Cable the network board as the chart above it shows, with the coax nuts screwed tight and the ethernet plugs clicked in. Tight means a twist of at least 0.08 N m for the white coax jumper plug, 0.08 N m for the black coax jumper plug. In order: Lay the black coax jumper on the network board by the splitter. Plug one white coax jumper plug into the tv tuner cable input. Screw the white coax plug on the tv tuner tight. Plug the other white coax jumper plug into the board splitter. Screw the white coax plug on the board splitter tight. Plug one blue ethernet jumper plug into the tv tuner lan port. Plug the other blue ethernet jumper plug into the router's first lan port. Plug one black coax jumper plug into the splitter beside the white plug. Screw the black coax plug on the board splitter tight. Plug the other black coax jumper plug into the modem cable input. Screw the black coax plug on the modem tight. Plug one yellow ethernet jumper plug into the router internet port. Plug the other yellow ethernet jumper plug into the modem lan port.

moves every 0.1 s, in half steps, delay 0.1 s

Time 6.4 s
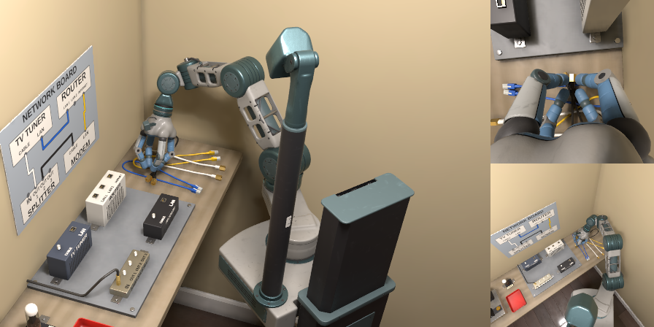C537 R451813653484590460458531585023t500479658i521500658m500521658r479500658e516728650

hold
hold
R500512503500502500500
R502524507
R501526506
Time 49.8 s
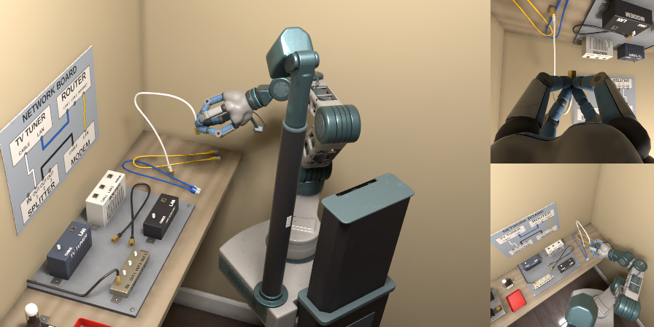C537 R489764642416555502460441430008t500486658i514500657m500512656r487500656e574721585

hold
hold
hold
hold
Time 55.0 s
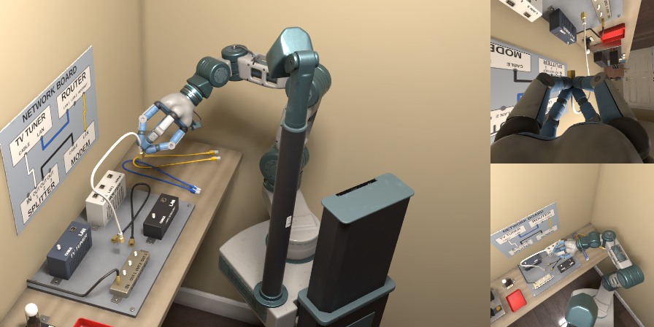C537 R453750589440553440521438424006t500488657i514500657m500512657r487500657e557711615

R432546435500480500500
R431550440500482500500
R431554442500484500500
R430558447502488501500
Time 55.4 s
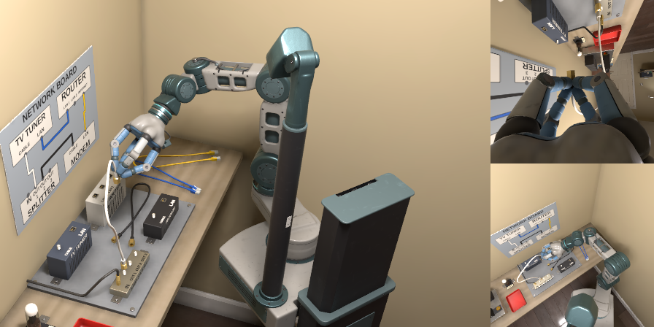C537 R439760575451553431532438429006t500488657i514500657m500512657r487500657e537711618

R429562451502490501500
R428562453502490501500
R426562454503492503500
R428562455502496504500
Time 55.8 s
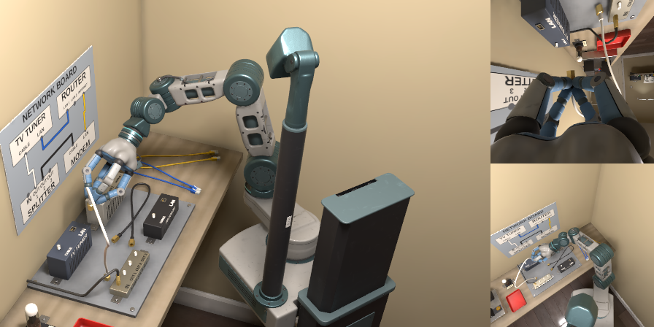C537 R426771565457554428538438431006t500488657i514500657m500512657r487500657e516714617

R429560457
R436558465500500503500
R446556474500502503500
R465544489
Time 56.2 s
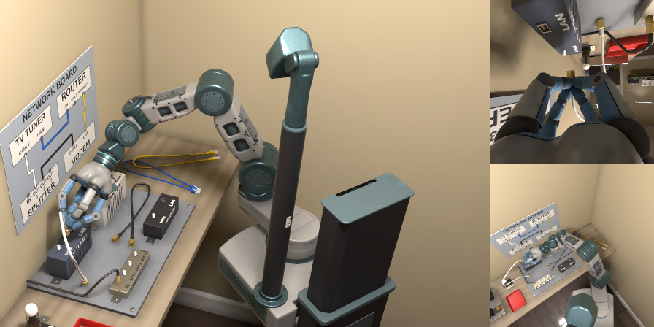C537 R410786554458554427542440432006t500488657i514500657m500512657r487500657e497720613

R483532502
R492518506
hold
R499502502
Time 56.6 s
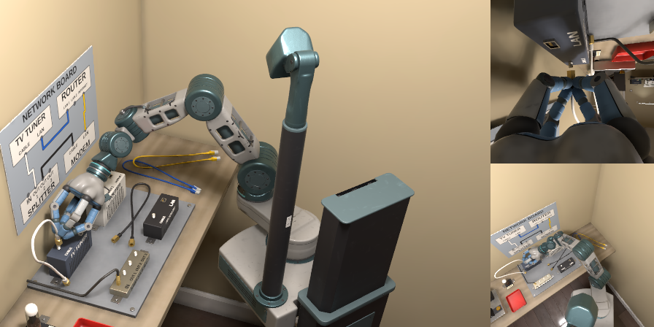C537 R406792553457554427541440431006t500488657i514500657m500512657r487500657e491723612

hold
hold
hold
hold
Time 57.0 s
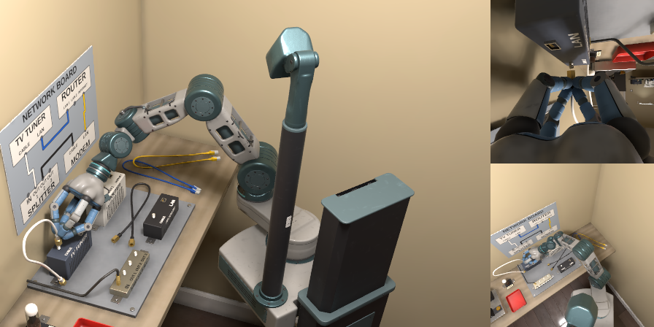C537 R406792553457554427541440431006t500488657i514500657m500512657r487500657e491723612

hold
hold
hold
hold
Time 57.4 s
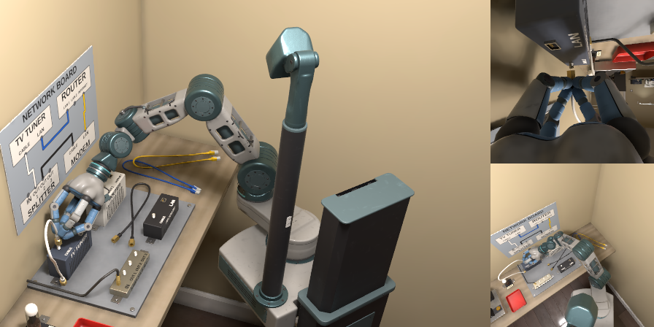C537 R406792553457554427541440431006t500488657i514500657m500512657r487500657e491723612

hold
hold
hold
hold
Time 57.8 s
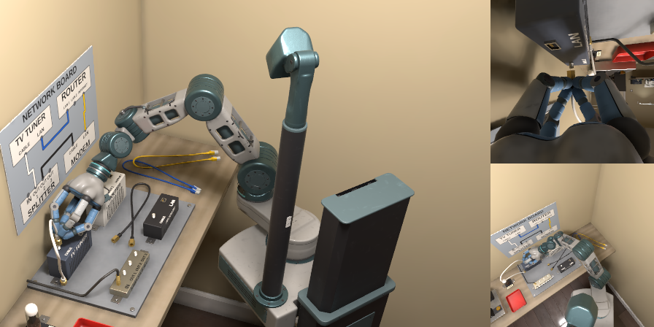C537 R406792553457554427541440431006t500488657i514500657m500512657r487500657e491723612

hold
hold
hold
hold
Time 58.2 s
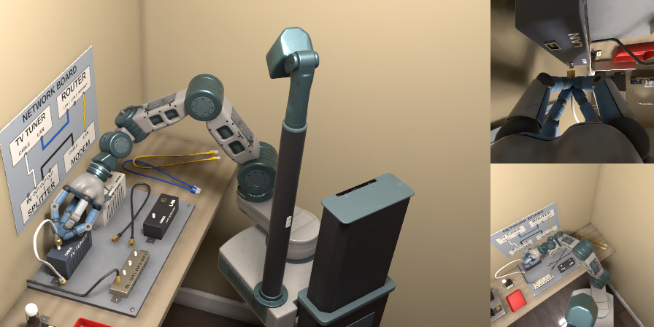C537 R406792553457554427541440431006t500488657i514500657m500512657r487500657e491723612

hold
hold
hold
hold
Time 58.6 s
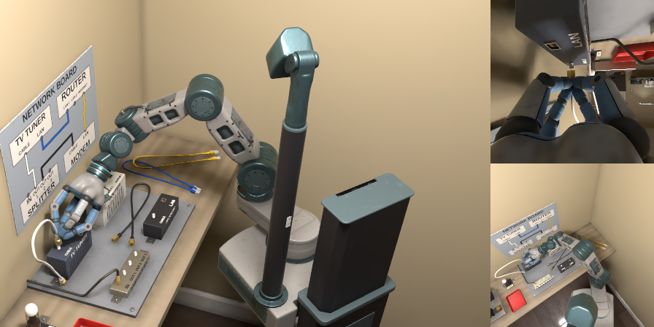C537 R406792553457554427541440431006t500488657i514500657m500512657r487500657e491723612

hold
hold
hold
hold
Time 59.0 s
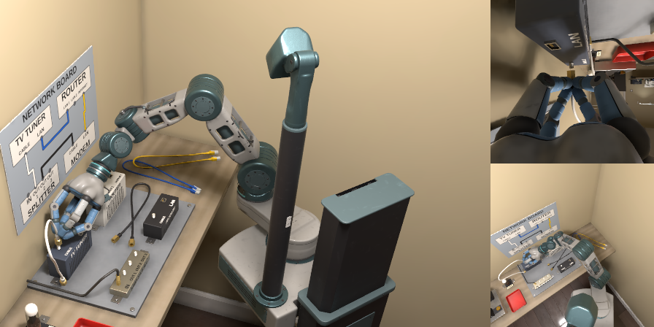C537 R406792553457554427541440431006t500488657i514500657m500512657r487500657e491723612

hold
hold
hold
hold
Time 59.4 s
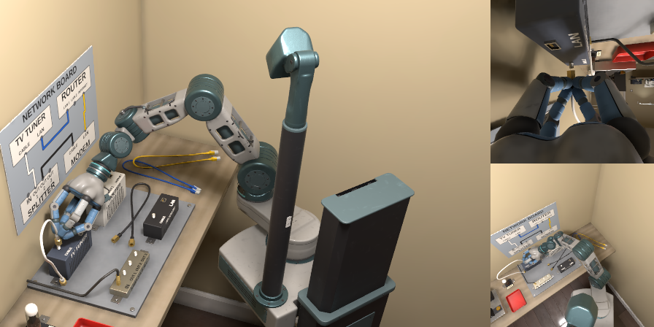C537 R406792553457554427541440431006t500488657i514500657m500512657r487500657e491723612

hold
hold
hold
hold
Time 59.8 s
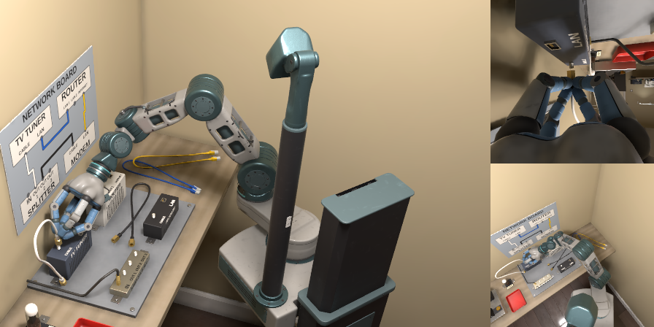C537 R406792553457554427541440431006t500488657i514500657m500512657r487500657e491723612

hold
hold
R502502501492500501500
R502504504485500503500
